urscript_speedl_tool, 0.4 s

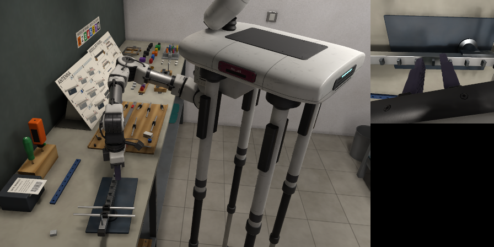R -217 787 887, -1 100 -1, 26 -1 -97, 26. Base. Camera 917, 2 53 85, 100 -4 0

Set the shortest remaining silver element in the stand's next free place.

speedl(in_tool([0.094, -0.217, 0.006, 0.00, 0.01, -0.63]), a=5)
rq_move(195)
set_base([0.000, 0.000, 0.000])
